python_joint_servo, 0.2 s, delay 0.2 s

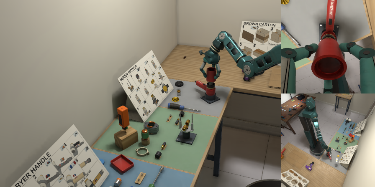R joints 52 41 76 38 -99 122, 451 -373 175, 0 0 -100, -95 -31 0, 53, tips 0 -33 152, 31 18 152, -30 17 152. Torso joints 702. Base. Camera 427 1411 1134, 22 -83 -52, -97 -21 -8
arm.servo_j([0.916, 0.708, 1.328, 0.660, -1.724, 2.124])
arm.gripper.move(0.053)
arm.move_thumb(0.000, -0.033, 0.152)
arm.move_index(0.031, 0.018, 0.152)
arm.move_middle(-0.030, 0.017, 0.152)
torso.move(0.702)
base.move(0.000, 0.000, 0.000)

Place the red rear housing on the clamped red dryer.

arm.servo_j([0.916, 0.673, 1.247, 0.653, -1.631, 2.053])
arm.gripper.move(0.038)
arm.move_thumb(0.000, -0.021, 0.148)
arm.move_index(0.013, 0.009, 0.147)
arm.move_middle(-0.012, 0.010, 0.146)
